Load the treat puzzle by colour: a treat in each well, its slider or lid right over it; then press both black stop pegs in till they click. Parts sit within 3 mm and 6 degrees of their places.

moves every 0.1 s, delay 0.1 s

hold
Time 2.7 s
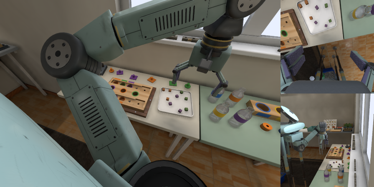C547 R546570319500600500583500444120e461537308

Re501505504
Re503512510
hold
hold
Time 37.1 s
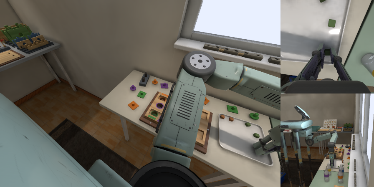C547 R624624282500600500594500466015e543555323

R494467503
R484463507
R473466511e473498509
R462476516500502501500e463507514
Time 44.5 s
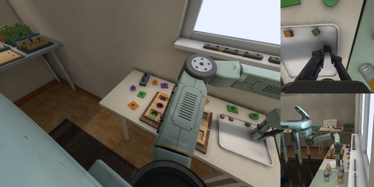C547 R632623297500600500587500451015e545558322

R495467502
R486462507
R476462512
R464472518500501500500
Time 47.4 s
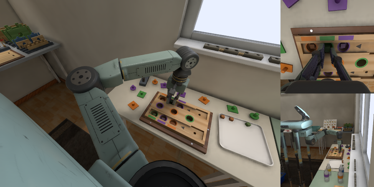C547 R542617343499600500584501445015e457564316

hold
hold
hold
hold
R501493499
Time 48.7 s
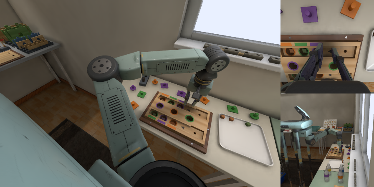C547 R566612336504600507585501447024e474559324

R548500486504499497500
R550500485505499497500
R550500485505498497500
R548500486504498497500
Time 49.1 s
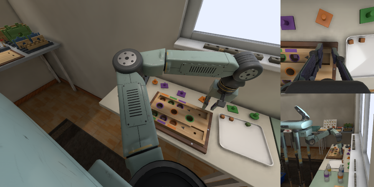C547 R588612329507599514586501449024e493556329

R548500486504499497500
R545504487505499497500
R542508488504499497500
R527514492503499498500
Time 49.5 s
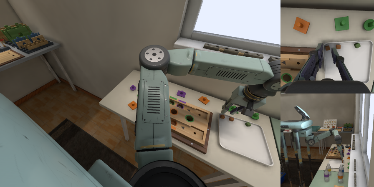C547 R608613322510597520587501451024e513554330

R511517497
R503512499500500499500
hold
hold
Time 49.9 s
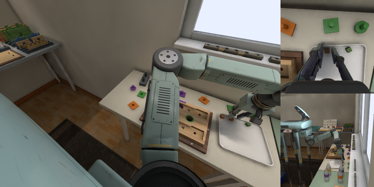C547 R616619320512597523588501452024e521556329

R499500501
hold
hold
R500507500
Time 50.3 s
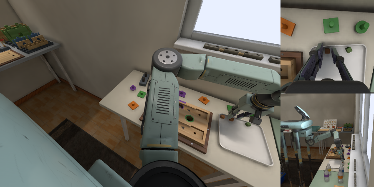C547 R616619320512597523588500452024e521556329

R500513501
R501511501
R501505500500499500489
R500502499
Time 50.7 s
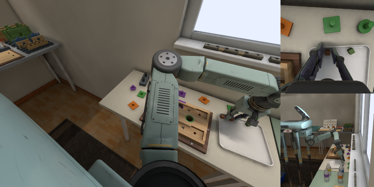C547 R616623320512597523588500452024e521558330

R499502500500500500500
hold
hold
R500501500
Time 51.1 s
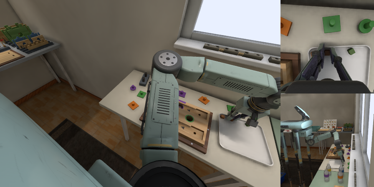C547 R616623320512597523588500453015e521558330

R500501500500500500497
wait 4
R500495500
R500487500
R497476501
R492469501
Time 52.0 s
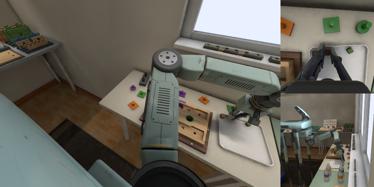C547 R615620320512597523588500453015e521557330

R478470502
R464475503
R454486505
R448495505500501500500
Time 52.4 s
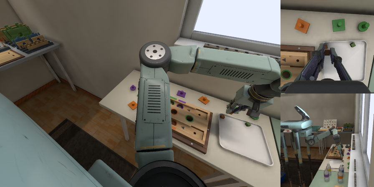C547 R604608321512597523588500452015e511551329

R448500505
R448500505
R447501505
R447501505
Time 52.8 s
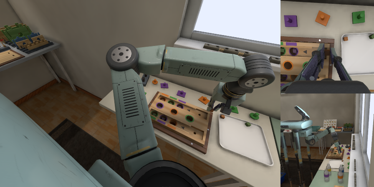C547 R581607324513596523588500452015e487551326

R448501505500501501500
R446501506
R447500505
R451502504499500501500
